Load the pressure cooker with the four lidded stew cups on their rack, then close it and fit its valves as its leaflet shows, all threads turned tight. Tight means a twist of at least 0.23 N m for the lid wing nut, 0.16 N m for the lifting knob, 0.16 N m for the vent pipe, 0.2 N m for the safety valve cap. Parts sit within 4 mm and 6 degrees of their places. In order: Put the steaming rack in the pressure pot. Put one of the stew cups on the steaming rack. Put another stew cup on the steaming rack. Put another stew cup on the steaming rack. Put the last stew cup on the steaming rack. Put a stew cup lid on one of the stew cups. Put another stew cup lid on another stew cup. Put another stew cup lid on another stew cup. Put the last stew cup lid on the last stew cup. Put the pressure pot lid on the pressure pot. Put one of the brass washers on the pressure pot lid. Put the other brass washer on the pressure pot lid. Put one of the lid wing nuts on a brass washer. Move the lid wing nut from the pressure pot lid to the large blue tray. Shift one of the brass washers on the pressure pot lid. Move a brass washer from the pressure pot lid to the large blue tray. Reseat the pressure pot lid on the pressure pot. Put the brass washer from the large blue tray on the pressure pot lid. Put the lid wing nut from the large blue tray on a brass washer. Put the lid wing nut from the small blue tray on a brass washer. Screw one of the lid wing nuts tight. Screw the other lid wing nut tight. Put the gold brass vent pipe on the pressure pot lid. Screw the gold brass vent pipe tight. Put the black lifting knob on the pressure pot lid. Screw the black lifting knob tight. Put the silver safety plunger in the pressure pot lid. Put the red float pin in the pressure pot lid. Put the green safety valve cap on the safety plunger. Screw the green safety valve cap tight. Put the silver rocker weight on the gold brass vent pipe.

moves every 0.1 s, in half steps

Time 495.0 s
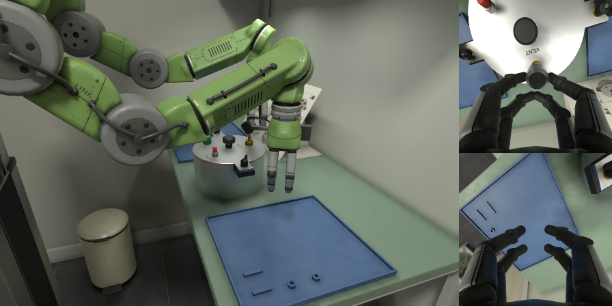C524 R529578387500600500520500598030t519477646i518523646m482523646r482478646e463535353 L521568457500600500499500600028t519524646i518480646m482494645r482503646e447523441

L496504500
L497510499
L497514499
L497514499
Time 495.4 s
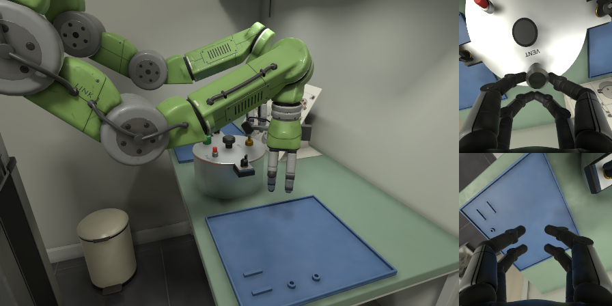C524 R529578387500600500520500598030t519477646i518523646m482523646r482478646e463535353 L521571457500600500498500600028t519524646i518480646m482494645r482503646e446524441

L497514499
L498514501
L497514499
L497508499
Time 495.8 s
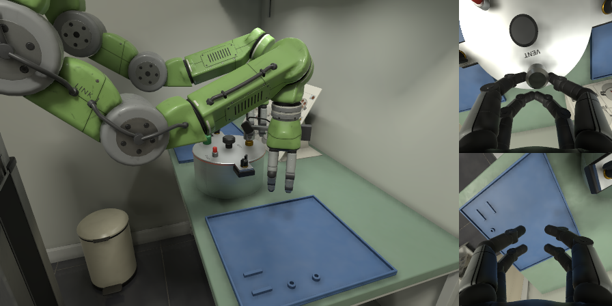C524 R529578387500600500520500598030t519477646i518523646m482523646r482478646e463535353 L521574457500600500498500600028t519524646i518480646m482494645r482503646e446525441

L497502499
Li501543475
hold
Lt500476490i501534483m500532479r500467477
Lt500491497i500513496m500512494r500488494
L496500500t500501500i500500501m500499500r500501500
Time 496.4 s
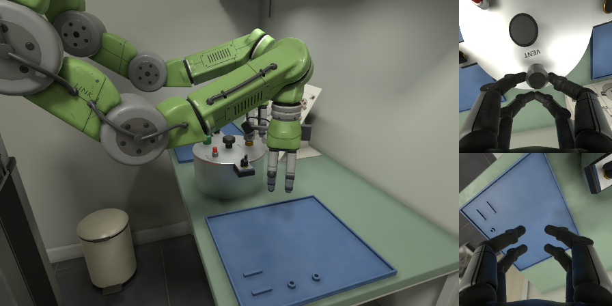C524 R529578387500600500520500598030t519477646i518523646m482523646r482478646e463535353 L521574457500600500498500600029t519525646i518480646m482494646r482504646e446525441

Lt500501500i500499500
Lt500501500i500499500m500499500r500501500
L498498501t500502500i500498500m500499500r500501500
L498496501t500505500i500495500m500494500r500506500
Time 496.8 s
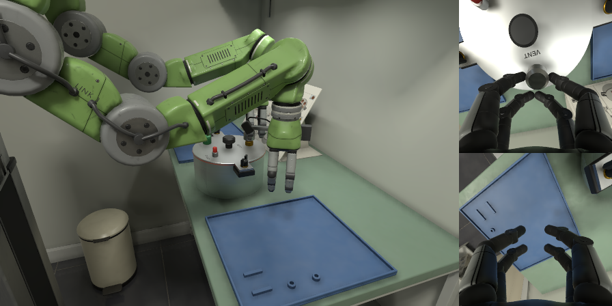C524 R529578387500600500520500598030t519477646i518523646m482523646r482478646e463535353 L521574457500600500498500600034t519527646i518478647m482491646r482506647e446525441

L497492499t500512500i500488499m500482500r500518499
L497488499t500514501i500486500m500474501r500527500
L498476501t500510500i500491500m500479500r500524500
L494462507t500503500
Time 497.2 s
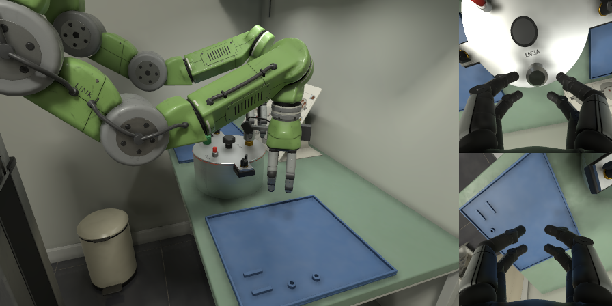C524 R529578387500600500520500598030t519477646i518523646m482523646r482478646e463535353 L520571458500600500498500600061t519542646i518465647m482467647r482532647e446525441

L484452533t500498500
L471450565t500496500m500498500
L455458598t500496500
L446468617t500497500
